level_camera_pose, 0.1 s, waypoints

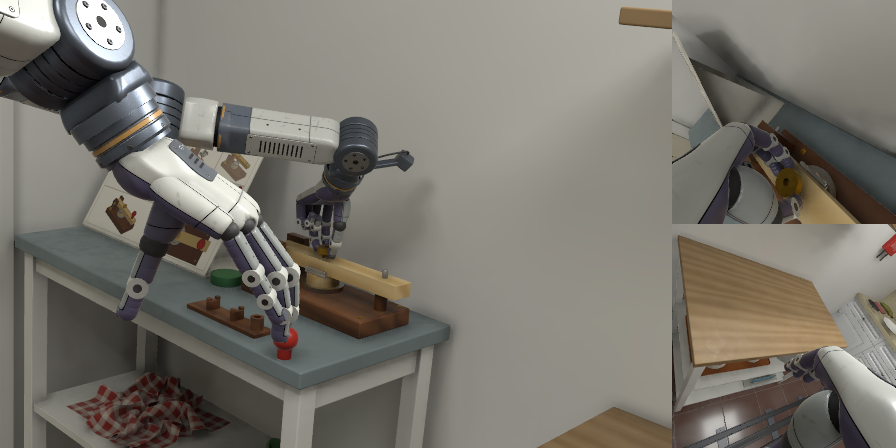R -81 248 679, 0 100 0, 100 0 1, 96, tips 15 -12 123, 21 106 124, 4 106 125, -13 107 122, -28 104 102. L 21 426 1538, 0 100 0, 42 0 -91, 27, tips 15 -27 124, 24 -68 125, 6 -69 125, -10 -40 65, -21 -39 59. Base. Camera 1409, 2 24 97, 100 -8 0
R480562420500600500600500501096t500500500i500500500m500500500r500500500l500500500 L505607635500600500542500409027t500500500i500500500m500500500r500500500l500500500 B500500500

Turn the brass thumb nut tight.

L505606635500600500519500402008t501483495i499507498m500507497r500500497l501500497
